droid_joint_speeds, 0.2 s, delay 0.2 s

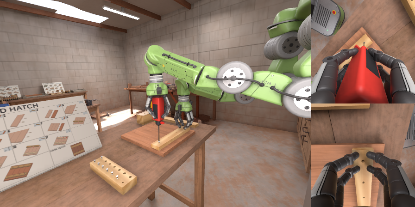R joints -16 -3 65 48 126 141 -24, 518 -69 51, 0 0 -100, -97 24 0, 15, tips 18 -16 146, 18 15 146, -18 16 147, -18 -15 147. L joints -5 12 84 18 120 150 -24, 571 150 176, 1 -2 -100, 85 53 -1, 18, tips 20 17 145, 18 -18 145, -18 -17 145, -18 18 145. Torso joints 683. Base. Camera 288 699 364, 46 -86 -21, -89 -46 -6

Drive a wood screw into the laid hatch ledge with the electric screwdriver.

[0.00, 0.00, 0.00, 0.00, 0.00, 0.00, 0.00, 0.86, 0.000, 0.000, 0.000, 0.000, 0.007, 0.001, 0.000, 0.000, 0.000, 0.000, 0.000, 0.000, 0.00, 0.00, -0.01, 0.01, 0.01, -0.01, 0.01, 0.97, 0.000, 0.000, 0.000, 0.000, 0.000, 0.000, 0.000, 0.000, 0.000, 0.000, 0.000, 0.000, 0.000, 0.000, 0.000, 0.00]
